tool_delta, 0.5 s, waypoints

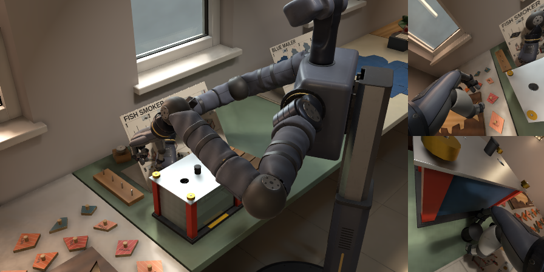R -129 1016 1332, 0 100 1, 1 1 -100, 57, tips 15 11 124, 24 83 125, 6 83 125, -10 40 66, -22 39 59. L -158 730 1049, 0 100 0, 86 0 -51, 33, tips 16 -23 124, 24 -70 126, 6 -71 125, -10 -40 66, -21 -39 60. Base. Camera 1062, -1 53 85, 100 1 0

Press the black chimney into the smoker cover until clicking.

R500500522500500500500t500500500i500500500m500500500r500500500l500500499 L500500500500500500499t500500501m500500500r500500500l500500500 B500500500
